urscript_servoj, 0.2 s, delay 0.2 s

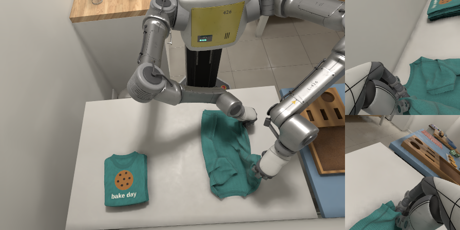R joints 95 33 -109 118 61 -23 31, 478 93 16, 0 -6 -100, 0 100 -6, 0, tips 18 48 131, 25 62 135, 5 60 134, -11 57 132. L joints 108 44 -115 95 100 -31 26, 719 80 132, -11 9 -99, -73 66 15, 0, tips 19 -50 131, 25 -63 136, 7 -60 135, -11 -55 131. Torso joints 649. Base. Camera 868 -202 938, -45 -4 -89, 8 99 -8
servoj([1.6539, 0.5764, -1.9103, 2.0591, 1.0605, -0.4095, 0.5337]) # right
rq_move(255) # right
set_thumb([0.018, 0.048, 0.131]) # right
set_index([0.025, 0.062, 0.135]) # right
set_middle([0.005, 0.060, 0.134]) # right
set_ring([-0.011, 0.057, 0.132]) # right
servoj([1.8853, 0.7740, -2.0035, 1.6494, 1.7525, -0.5425, 0.4560]) # left
rq_move(255) # left
set_thumb([0.019, -0.050, 0.131]) # left
set_index([0.025, -0.063, 0.136]) # left
set_middle([0.007, -0.060, 0.135]) # left
set_ring([-0.011, -0.055, 0.131]) # left
set_torso([0.649])
set_base([0.000, 0.000, 0.0000])

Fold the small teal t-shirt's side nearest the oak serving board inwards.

servoj([1.6483, 0.5897, -1.8992, 2.0866, 1.0398, -0.4196, 0.5458]) # right
set_thumb([0.023, 0.083, 0.110]) # right
set_index([0.021, 0.038, 0.124]) # right
set_middle([0.005, 0.049, 0.129]) # right
servoj([1.8903, 0.7779, -2.0090, 1.6637, 1.7416, -0.5373, 0.4708]) # left
set_thumb([0.023, -0.082, 0.111]) # left
set_index([0.020, -0.036, 0.123]) # left
set_middle([0.006, -0.047, 0.128]) # left
